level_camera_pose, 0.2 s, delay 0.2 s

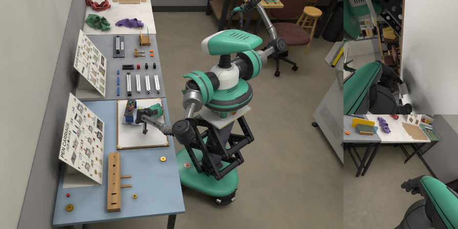R 512 958 1808, 0 100 -1, -61 0 79, 96, tips 15 -12 123, 21 106 124, 4 106 125, -13 107 122, -28 104 102. L -27 1273 1207, -15 59 79, -98 0 -19, 26, tips 15 -19 124, 15 -75 125, 6 -44 74, -10 -40 66, -21 -39 60. Base. Camera 1286, 5 73 68, 100 -6 0
R628739702500600499439500579096t500500500i500500500m500500500r500500500l500500500 L493818552485559579402500481026t500500500i500500500m500500500r500500500l500500500 B500500500

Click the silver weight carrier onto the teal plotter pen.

L495817549485559579402500481034t500505500i500494500l501500500
